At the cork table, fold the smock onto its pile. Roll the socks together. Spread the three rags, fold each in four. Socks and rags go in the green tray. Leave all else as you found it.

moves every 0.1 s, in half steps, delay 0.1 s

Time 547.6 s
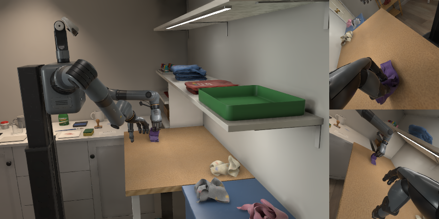C512 R458616627508598515547483587081t517498624i528595624m506595625r483595621e419525529 L478640735493596526474473593004t516470624i524450625m506449624r487452621e391579755

L500498496508504503500
L500498494512504503500
L501496492514506503500
L499496490520508505500
L499496490524510506500
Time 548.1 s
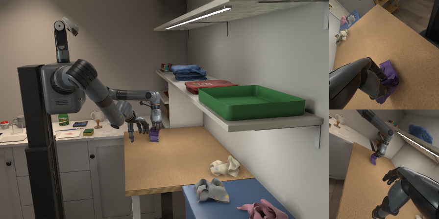C512 R458616627508598515547483587081t517498624i528595624m506595625r483595621e419525529 L478639734492594534478465591004t516470624i524450625m506449624r487452621e393579755

L499498488524512506500
L499498488524510504500
L499498488524510504500
L497500488524512504500
L499500488524512504500
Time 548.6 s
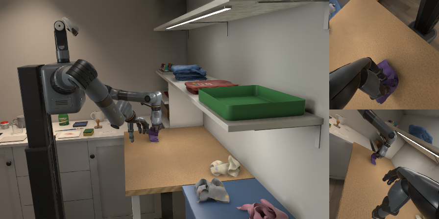C512 R458616627508598515547483587081t517498624i528595624m506595625r483595621e419525529 L478639732492584553487446583004t516470624i524450625m506449624r487452621e398578753

L497502488524510504500
L497502488524510502500
L497504490524512502500
L499502492524514502500
L497504490524514500500
